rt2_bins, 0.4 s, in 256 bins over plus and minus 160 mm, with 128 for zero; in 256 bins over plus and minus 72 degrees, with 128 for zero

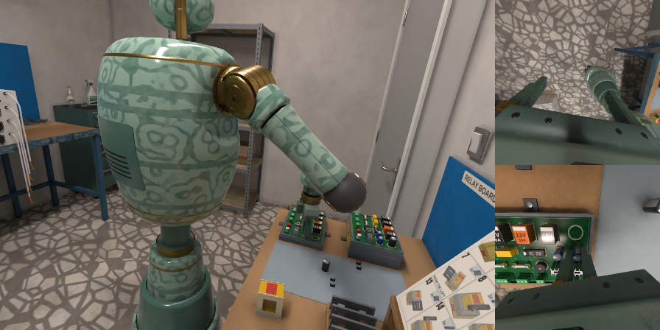R 338 -306 43, 1 -1 -100, -82 -57 0, 14. L 365 436 439, 0 -1 -100, 0 -100 1, 110. Base. Camera -448 -634 554, 74 59 -32, 64 -77 7

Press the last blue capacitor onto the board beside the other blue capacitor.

0 128 128 124 128 128 128 255 128 128 128 128 128 128 0 128 128 128
